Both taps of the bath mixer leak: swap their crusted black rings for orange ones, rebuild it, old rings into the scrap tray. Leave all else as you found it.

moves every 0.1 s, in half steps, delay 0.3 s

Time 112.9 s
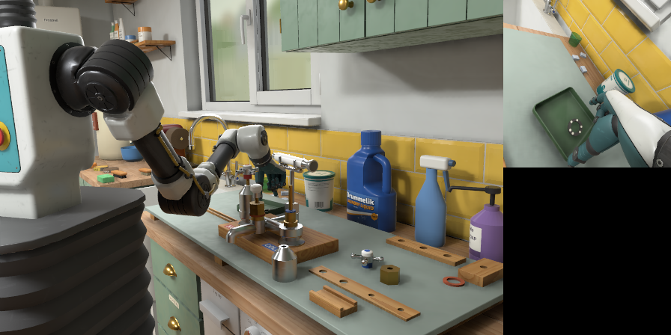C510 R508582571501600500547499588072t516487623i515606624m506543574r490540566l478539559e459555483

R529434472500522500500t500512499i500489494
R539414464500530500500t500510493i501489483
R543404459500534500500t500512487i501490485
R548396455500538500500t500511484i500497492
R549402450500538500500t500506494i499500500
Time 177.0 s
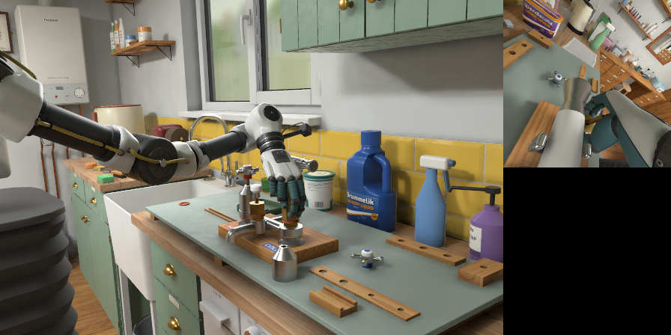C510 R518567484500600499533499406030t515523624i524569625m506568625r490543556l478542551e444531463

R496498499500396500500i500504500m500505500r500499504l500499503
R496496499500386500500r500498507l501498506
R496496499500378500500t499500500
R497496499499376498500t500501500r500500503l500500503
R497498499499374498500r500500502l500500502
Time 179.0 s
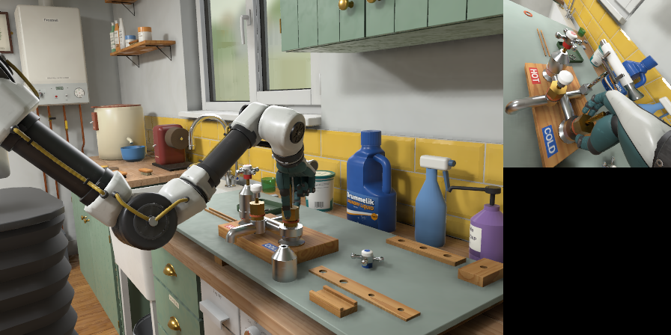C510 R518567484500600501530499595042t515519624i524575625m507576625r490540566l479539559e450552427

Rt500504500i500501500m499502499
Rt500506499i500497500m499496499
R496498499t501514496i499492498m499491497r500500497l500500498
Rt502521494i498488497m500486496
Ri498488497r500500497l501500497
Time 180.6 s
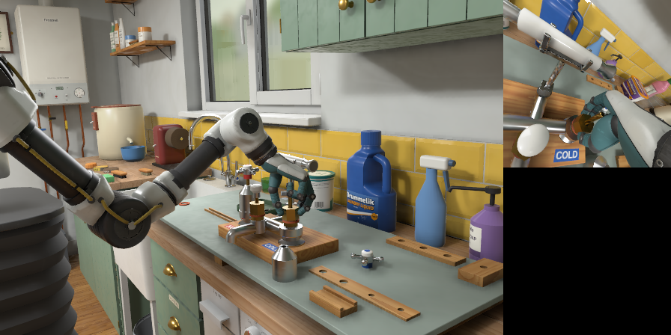C510 R518567484500600501600500506027t514525624i524567625m506568625r490540558l479540553e433556447

R498496501499614498500t505522494r500502499l500501499
R498496501500602500500
R498496501500568500500
hold
R498496501500508500500
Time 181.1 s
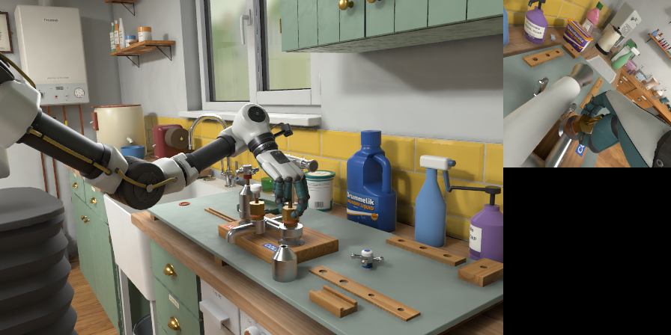C510 R518567484500600500559500419027t514525624i524567625m506568625r490542557l478542552e439540460

hold
hold
hold
R498496501500498500500t502511498i499494499m500495499
R498496501500496500500t501500500i500499500m500499500
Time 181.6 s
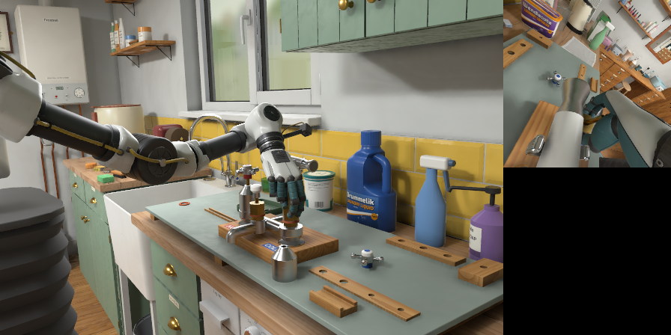C510 R518567484500600500532500405027t514525624i524567625m506567625r490543556l478542551e445531463

R498498501500494500500t500498500i500502500m500502500
R498498501500488500500t500496500i500504500m500504500
R498498501500458500500t500494500i500508500m500507500r500499502l500499501
R498498501500424500500t501495500m500507500r500500504l501498505
R496498499500398500500t501498500i499504500r500499503l500499503
R495496497501384497500m500501500r500498506l501498505
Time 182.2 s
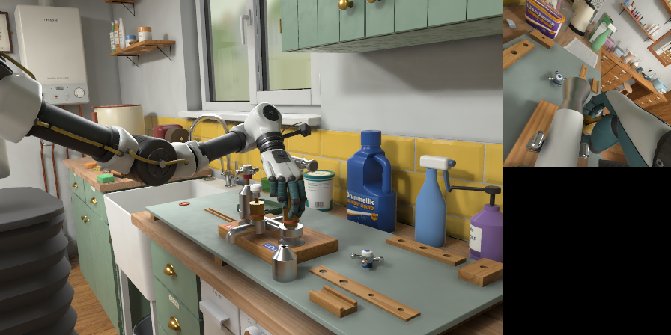C510 R518567484500600500536500407033t514522624i525569626m506570625r490543556l478542551e444532463

R495494497501378497500r500498505l501499504
R497496499499374498500r500499505
R498496501499374498500r500500502
R498496501500374500500r500500502l500500502
R498496501500374500500
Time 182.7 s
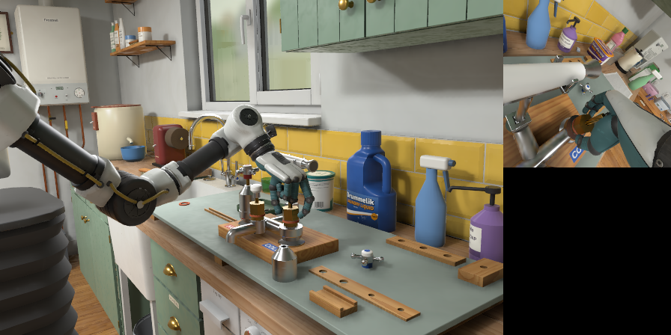C510 R518568484500600501591500460043t515518624i524576626m506576625r490540563l479539557e433551454

R497496499500374500500
R496496499500376500500
R496496499500376500500
R496494501503402501500
R498494501503446501500
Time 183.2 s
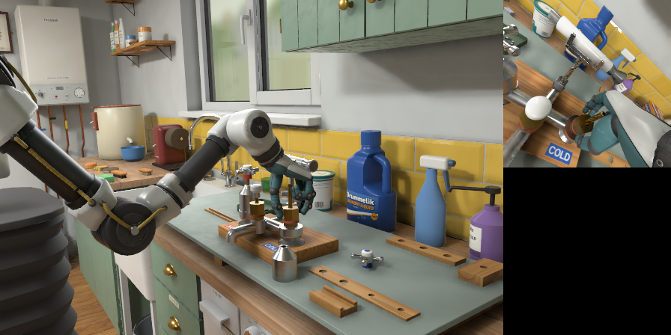C510 R518568484500600500581500558043t515518624i524576626m506576625r490540566l479539560e438558436

hold
hold
R496496499
hold
Rt500501500i500498500m501498500
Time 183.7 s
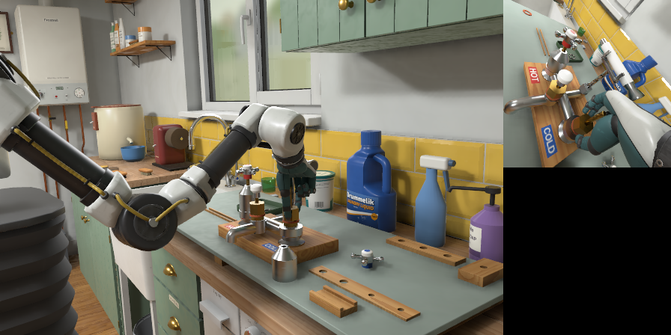C510 R518567484501600501530499595043t515518624i524576626m506576625r490540566l479539560e450553427

Rt500510500i500494500m501490500
Rm500495500
Rt500504500i500494500m500494500
Ri500498499m500498499
Rt501509498i499494499m500494498r500500498l500500498
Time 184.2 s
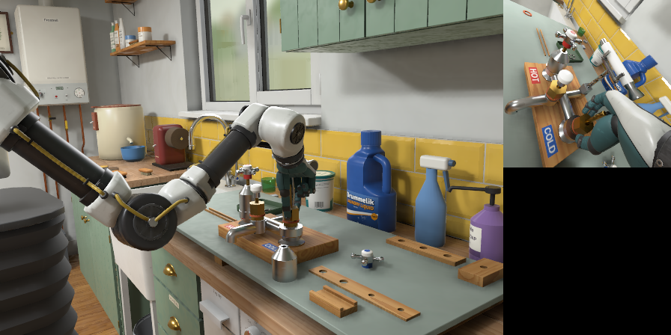C510 R518567484500600501531499595038t515520624i524573626m507573626r490540566l479539560e450553427

Rt502519495i499491498m499491497r500500497
Rt502523493i499489497m499489496l501500497
Ri499489497r500500497
R496496501500528500500t502522493i499488497m500488496r500500497l501501497
R496496501500574500500
R496496501500608500500r500500497l500500498
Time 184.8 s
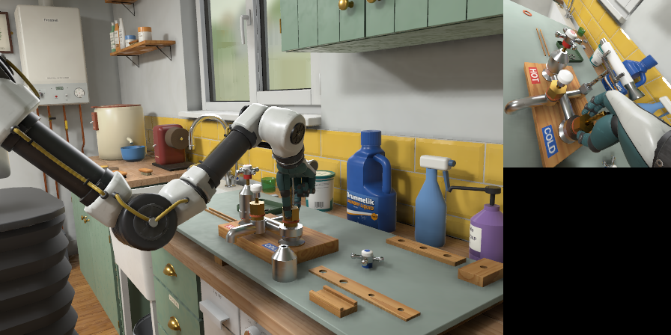C510 R518567484500600501531499595029t515525624i524570625m506568625r490540563l479539557e450553427

R496496501500622500500l500500498
R496496501498624501500r500501497l500500498
R496496501497626499500
R496496501497628499500r500501498l500501498
R496496501497628499500
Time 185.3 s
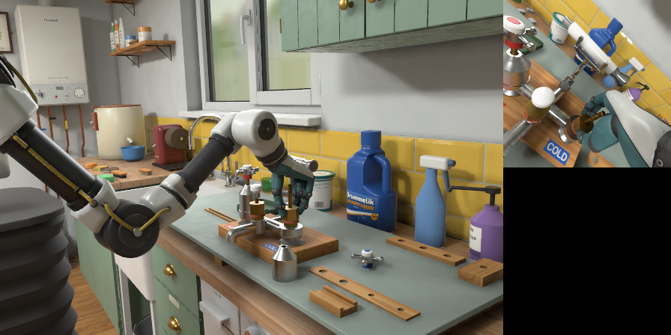C510 R518568484500600501584500554029t514525624i524569625m507568625r490540559l479540554e439558435

R498496501498628501500
R498496501498626501500r499501499l500501499
R498496501498622501500
R498496501498614501500
R498494501500600500500
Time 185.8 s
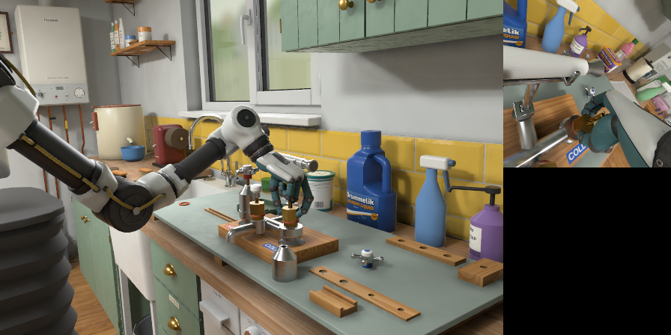C510 R518568484500600501589500455029t514525624i524569625m507568625r490541557l478541552e433551453

R496494499500564500500t505523493r500501499
R496494499500530500500
hold
hold
hold
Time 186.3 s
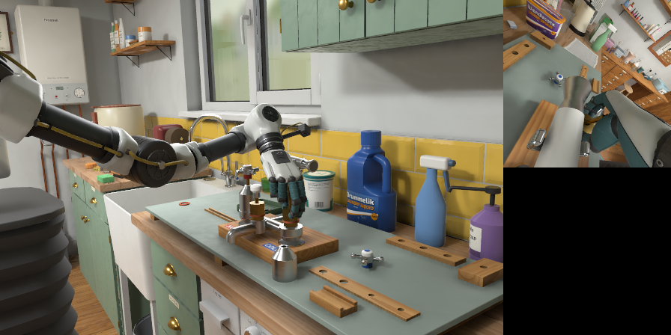C510 R518568484501600500533499406028t514525624i524569625m507568625r490542556l478542551e444532463

hold
hold
R496492501
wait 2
R496492501500498500500t502512497i499494499m499494498
Rt500499500i500499500m500499500
R496494501500496500500t500498500i500502500m500502500
R496494501500488500500t500496500i500504500m500504500
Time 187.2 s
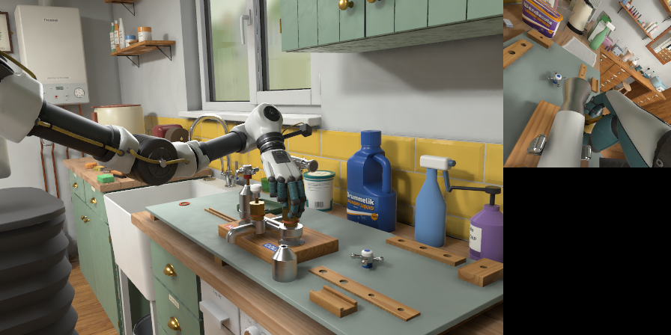C510 R518568484500600500532500405029t515525624i524569625m507568625r490543556l478542551e444531463

R496496501500458500500t500494500i500506500m500507500r500499502l500499501
R496498499500424500500t500495500m500506499r500498506l501497503
R495500497500398500500t500497500i500501499m500503499r500499504l500499504
R497498497500384500500i499499500r500499503l500499503
R497496499500378500500m500499500r500499505l500501504
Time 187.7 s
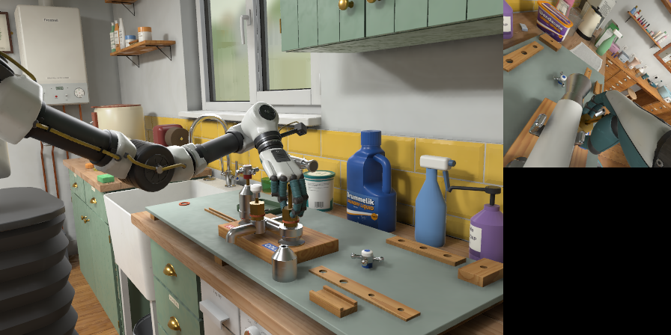C510 R518567485500600500548500412040t515520624i524575626m507574626r490542557l478541551e443534462

R497496499499374498500l501499504
R497496499501374497500r500500504l501499504
R498496501501374497500
R498496501500374500500r500500501
R496496501500374500500
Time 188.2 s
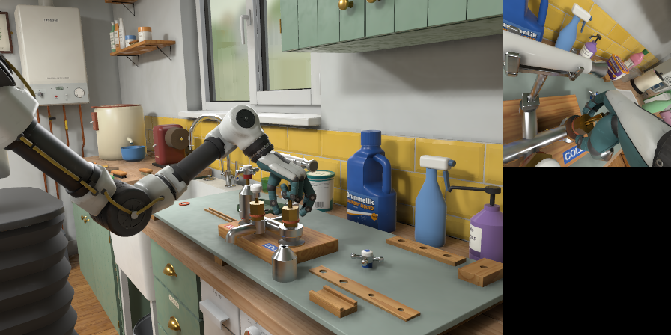C510 R518567484500600500599500490042t515518624i523575626m507575625r490540565l478540558e432553451

R496496499500374500500
R496496499501376502500
R497496499501404502500
R498494501503448501500
hold
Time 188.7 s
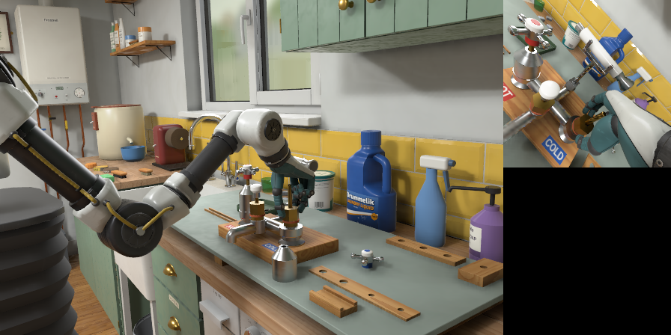C510 R518567484501600500560500580042t515518624i523575626m507575625r490540566l479539559e442557433

R496496499500498500500
hold
hold
Rt500507500i500494499m500493500
Rt500510500m500490500
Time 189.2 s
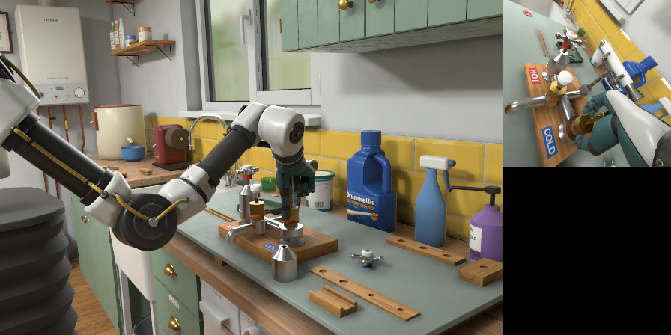C510 R518567484500600501530499595042t515518624i523575626m507575625r490540566l479539559e450553427

R496496501t500504500i500495500m500495500
Rt500498500i500496500m499500500
Rt501506499i500499500m499497499
Rt502518496i499495498m500491497r500501498l500501498
Rt503527493i499491498m500488496r500500497l501500497
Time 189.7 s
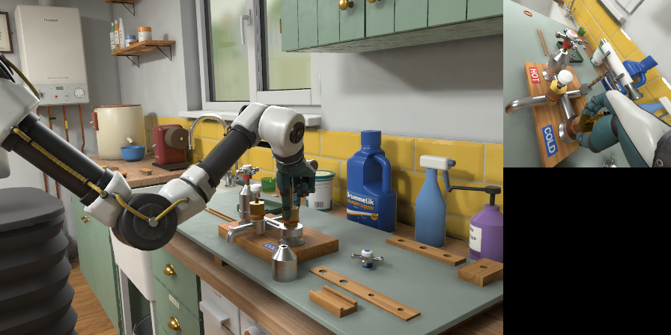C510 R518567484500600500530500595033t515522625i523570625m507569626r490540566l479539559e450553427

Rt502521495i499493498m500491497l501501497
R496496501500510500500t501520495i499492499m500490497r500500497l501501498
R497496503500550500500i499492498r500500497l501500498
R499496503500594500500l500500498
R498496501500618500500t501521494m499489496r500500497l500500498
R498496501500624500500t502526492i499490497m499487495l500500498
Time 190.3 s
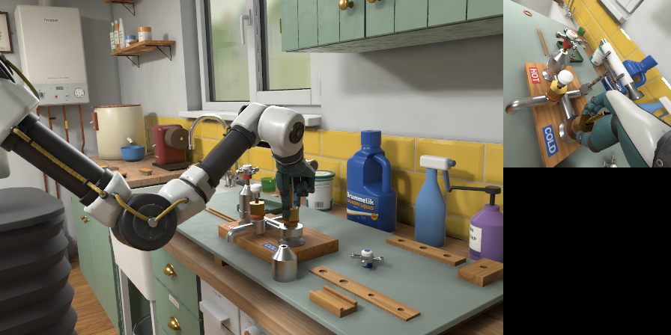C510 R518567484500600500532500595029t516524624i523568625m506568625r490540563l479540556e449553427

R498496501499626498500t503528491i499489497m499486495r500501497l500501498
R498496501497628499500l500501498
R497496499497628499500r500501498
R497496499497626499500r500501499l500501499
R497496499497628499500
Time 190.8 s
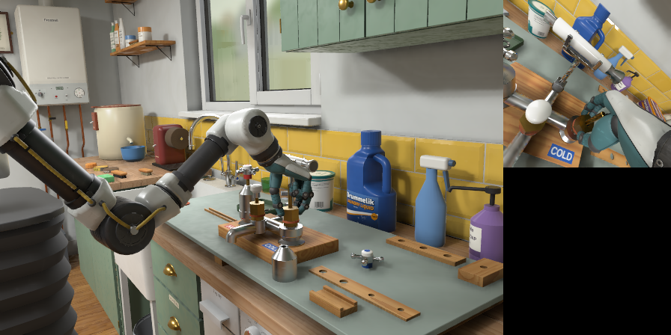C510 R518567484499600501593500536028t514525624i524567625m506568625r490540559l479540553e435557441

R497496499498622501500t503524492i498491497m500487495r499501499l500501499
R497496499499596498500t503527491i498489497m500485495r499501499
R495494497499568498500
R495494497500548500500t503524492i498491497m499487495r500501499
R497494497501542502500t503526491i498489497m499486494
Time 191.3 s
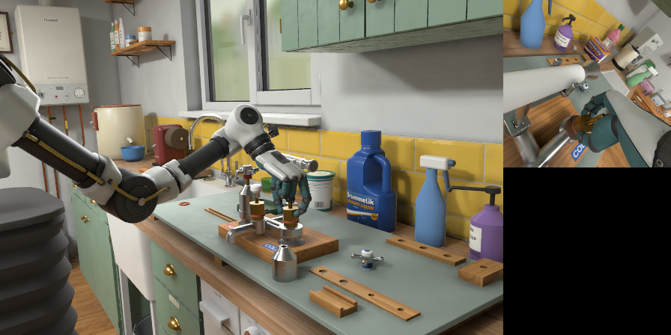C510 R518567485500600500579500438028t515525624i524568625m506568625r490542557l478542551e436546457

R497496499500542500500t502527491m499485494
R496496499500540500500
R496494499500528500500m499486495
hold
hold
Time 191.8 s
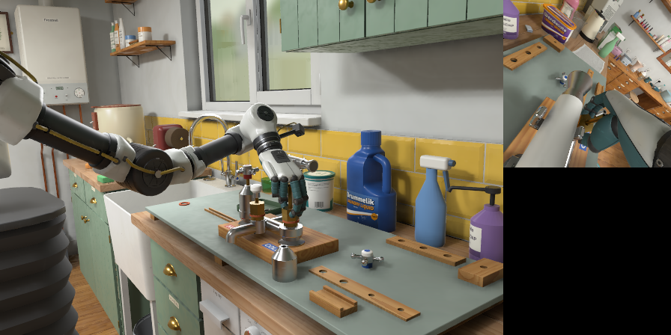C510 R518567484500600499543499410028t516525624i524568625m506568625r490543556l478542551e442535462

hold
R496496499500500500500
hold
hold
hold
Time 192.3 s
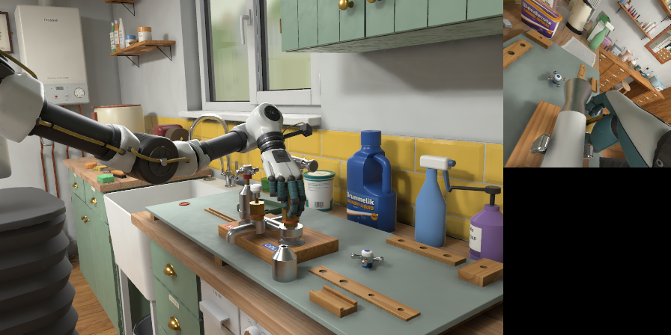C510 R518567484500600499532499405028t516525624i524568625m506568625r490543556l478542551e445531463

R496496499502496499500t501517495i499493498m500491497
R495496497502494499500t500503500i500499500m500498500
R495496497502492499500t500498500i500502500m500502500
R496496499500488500500t500497500i500504500m500504500
R496498501500458500500t499495500i500507500m500507500r500499501l500499501
R499498503500422500500r500499502l501497503
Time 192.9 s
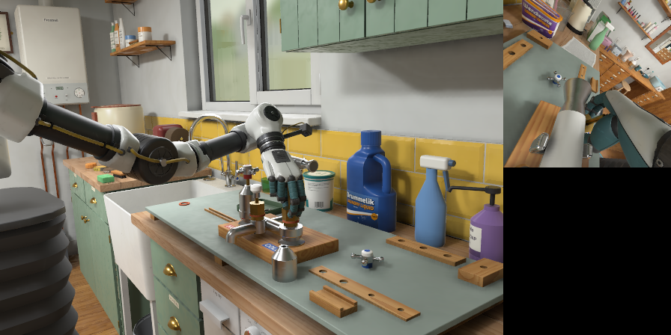C510 R518567484500600499532499405029t516524624i524568625m506568625r490543556l478542551e444531463

R498498501500396500500t499497500r500500505l501497506
R497496499500384500500t499500500r500499504l500499504
R496496499500376500500r500499507l500500502
R497496499500374500500l500500502
R497496499499376498500r500499504
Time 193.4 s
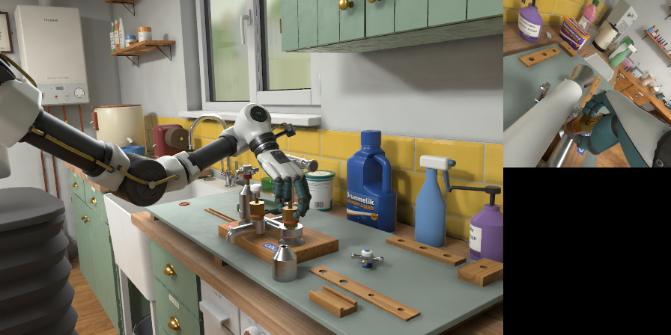C510 R518567484500600500569500427043t516518625i524575625m506575626r490542558l478539554e438543459

R498496501501376497500r500500502
R496498501502374499500l501500502
R496496501500374500500
R496496499500376500500
R496496499500374500500l500500501
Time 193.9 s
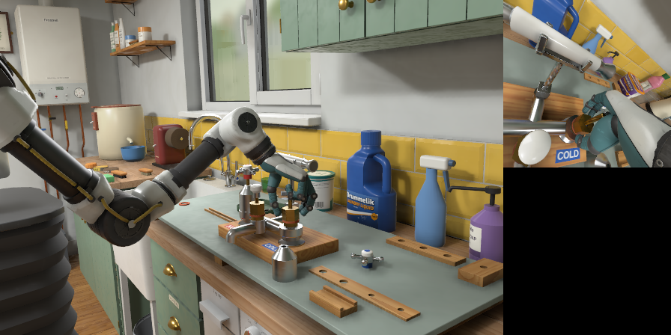C510 R518567484500600500598500520042t515518625i524576625m506575626r490540565l478539557e433557445

R497496499501402502500
R498494501503448501500
hold
hold
hold
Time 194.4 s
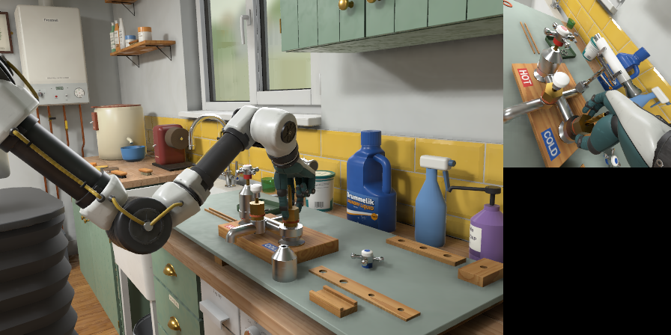C510 R518567484501600500537500593042t515518625i524576625m506575626r490541566l479539559e448554428

hold
hold
R499500498
R499500498498500501500
R497500499
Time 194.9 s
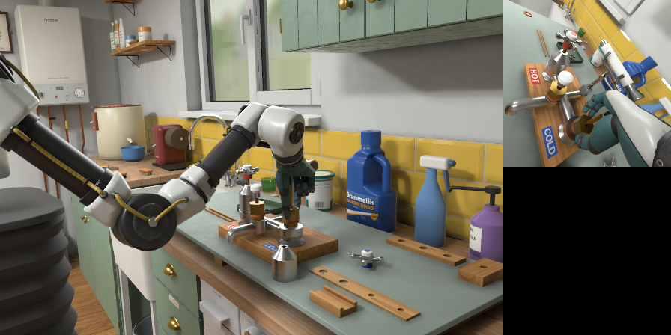C510 R518567484500600501530499595042t515518625i524576625m506575626r490541566l479539559e450553427

hold
hold
Rt500502500m501498500
Rt500506500i499490501m501494500
hold
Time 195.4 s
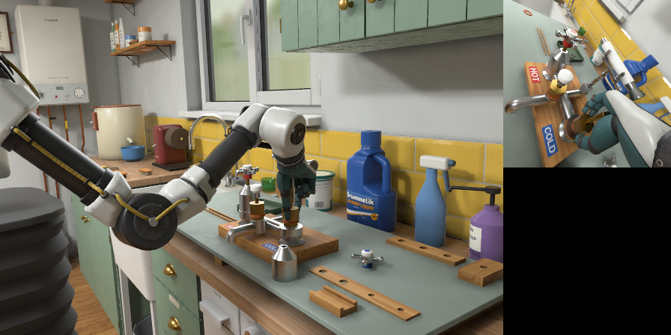C510 R518568484500600500530500595042t515518625i524576625m506575626r490541566l479539559e450552427

Rt500505500i500495500m500494500
Rt500505499i500498499m500499499
Rt500507498i499493498m499496498
Rt501517495i499488497m499491496r500500497l500500498
Rt503526492i498483496m499485495l501500497
Rt503527491i498483495r500500497
R496494499500512500500t503527491r500500497l501501497
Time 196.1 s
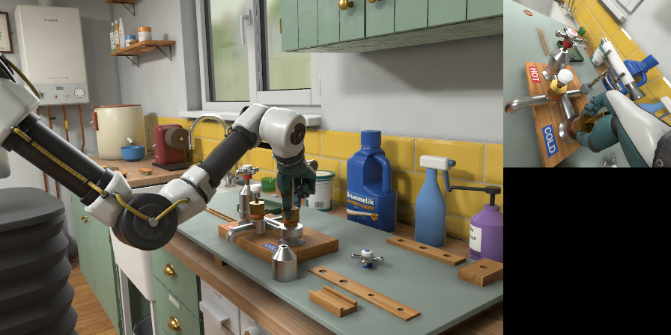C510 R518568484500600500530500595030t515524624i524568626m506571625r490541566l479539559e450552427

R496494499500530500500r500500497
R496496501500544500500r500500497l500500498
R496496501499550498500r500500497l500500498
R496496501499550498500t505522493i497486496m500491497l500500498
R496496501500550500500t505518495i497488497m501493498r500501497l500501498
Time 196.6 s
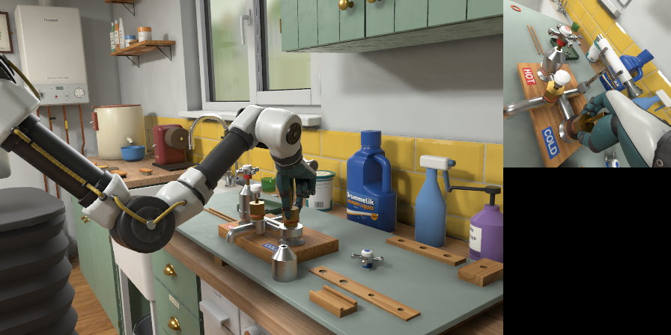C510 R518568484500600500541500591027t513526624i525567626m506568625r490541561l479540555e448554427

R498494501500550500500t506517496l500501498
R498496501500550500500
R496496501499550498500t506519495r499501499l500501499
R496496499499550498500t507521494m499492497
R496496499498544501500t508522494i497488496r500501499
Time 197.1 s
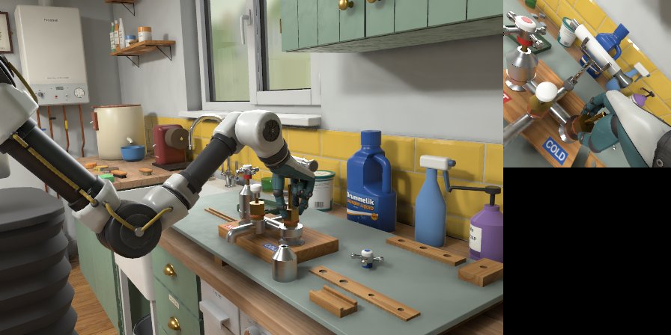C510 R518568484500600501575500567028t513525624i524567626m506568625r490541557l478541552e441557433

R498496501500488500500t509521494r500501499
R498496501i497487496
hold
hold
hold
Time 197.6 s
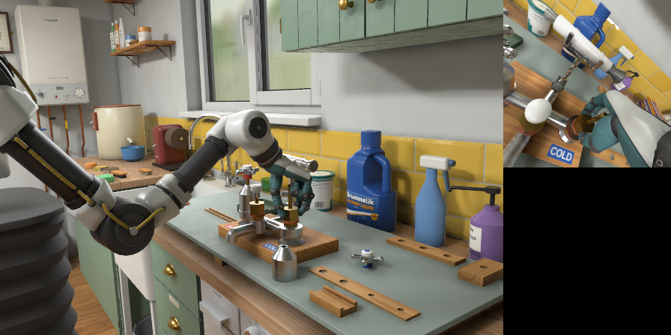C510 R518568484500600501586500551027t512525624i524567626m505567625r490542556l478542551e436558439

R497496503498512501500t506524492i498485495m501492497
R496496501498524501500t507525492i498484495
R496496501498532501500
R496496501499532498500
R496496501499526498500
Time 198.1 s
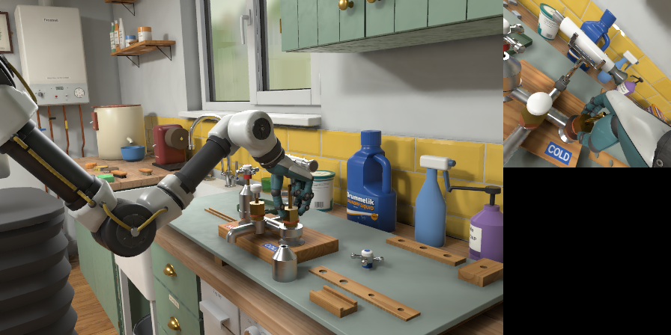C510 R518568484500600500586500552027t513525624i524567626m506567625r490543556l478542551e437558437

R497496499500490500500
Rt513524492m499491497
hold
R496496501
hold
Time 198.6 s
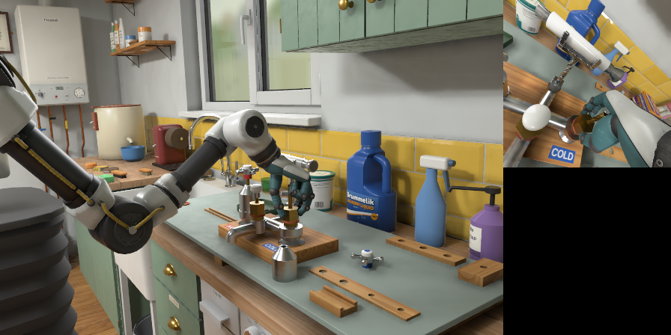C510 R518568484500600500591500542027t512525624i525566625m507568625r490543556l478542551e435558441

Rt505513497i498492498m500496499
R496496501500500500500t500500501i500499500m501500500
Rt500498500i500502500m500502500
Rt501496500i500504500m500504500
Rt502491500i500512500m500511500r500499502l500499501
Rt502480499i499521499m500521500r500497503l501497503
R497496499500502500500t502485500i499516499m500515500r500498506l501498505
R497494499500508500500t501492500r500499504l500499503
